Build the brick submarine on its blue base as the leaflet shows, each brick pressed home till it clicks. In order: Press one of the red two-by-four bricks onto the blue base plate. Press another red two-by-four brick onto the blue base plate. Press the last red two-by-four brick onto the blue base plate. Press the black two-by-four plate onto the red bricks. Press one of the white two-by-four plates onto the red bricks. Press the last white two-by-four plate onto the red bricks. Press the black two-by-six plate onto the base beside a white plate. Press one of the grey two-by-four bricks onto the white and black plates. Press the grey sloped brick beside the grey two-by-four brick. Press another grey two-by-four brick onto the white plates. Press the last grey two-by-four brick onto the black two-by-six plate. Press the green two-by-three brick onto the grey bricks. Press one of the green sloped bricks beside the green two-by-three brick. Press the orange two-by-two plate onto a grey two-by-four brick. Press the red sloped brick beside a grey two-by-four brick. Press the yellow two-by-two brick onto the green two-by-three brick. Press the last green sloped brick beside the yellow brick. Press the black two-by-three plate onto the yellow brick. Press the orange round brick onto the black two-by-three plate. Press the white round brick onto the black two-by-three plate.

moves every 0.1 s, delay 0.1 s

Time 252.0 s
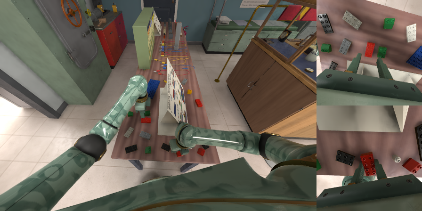C552 R529655289500600500598500522030e600598278 L479632336500600500505500600046e446593273

hold
hold
R500495499 L500503500
R500484499 L501513500
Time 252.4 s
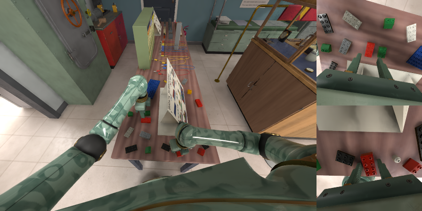C552 R529655289500600500598500522044e600598278 L479632336500600500505500600046e446593273

R504474496 L503522500500501500500
R514471487 L503528501
R525473488500501500505 L503527501
R534478505 L502520500
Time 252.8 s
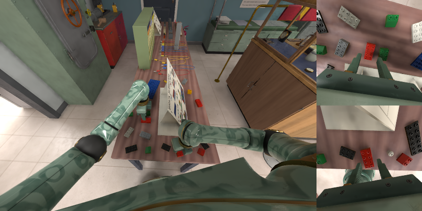C552 R531645287500600500598500522044e603595280 L480641336500600499506501600046e446593273

R537483523 L501513500
R536489535499501500500 L500508500
R533494541 L500504500
R530496543500501500500
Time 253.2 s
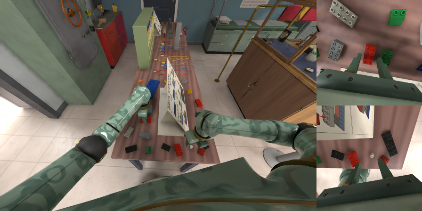C552 R548638297500600500598501520049e619577279 L481648336500600500506500600046e446594272

R527498545
R525500546501501499500
R524501546
R523502547500501500500
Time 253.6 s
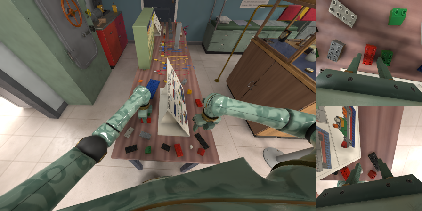C552 R559637317500600500598500519049e621572281 L481648336500600500506500600046e446594272

R521503547
R520505548501501500500
R518506548
R516507549501501499500
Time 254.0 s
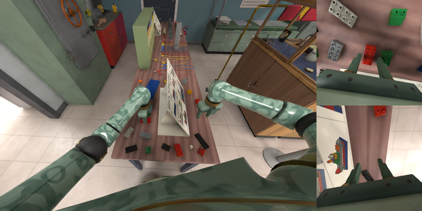C552 R568639335499600499598501518049e618574285 L481648336500600500506500600046e446594272

R514509550e473514520
R512511550501501500500
R509512546
R505511539501501499500
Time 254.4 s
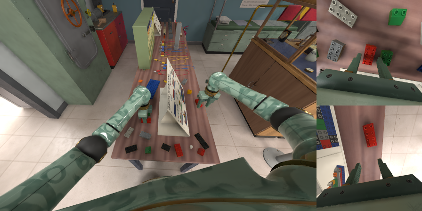C552 R574643357499600499599501516049e607579294 L481648336500600500506500600046e446594272

R502509530
R500506519
R500504511
R500504505
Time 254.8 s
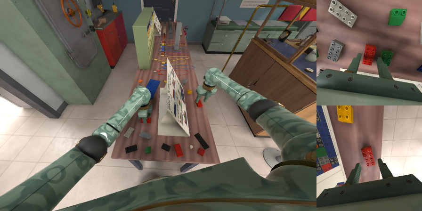C552 R576647371499600500599501515049e593580303 L481649336500600500506500600046e446594272

R500503501
R499502499
hold
hold
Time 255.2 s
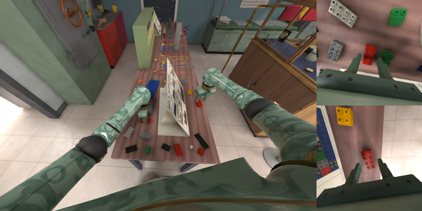C552 R576648372500600500599500515049e592580303 L481648336500600500506500600046e446594272

hold
hold
R499505501 L500504499
R499510502500499500500 L499509499
R499512501 L499510499500499500500
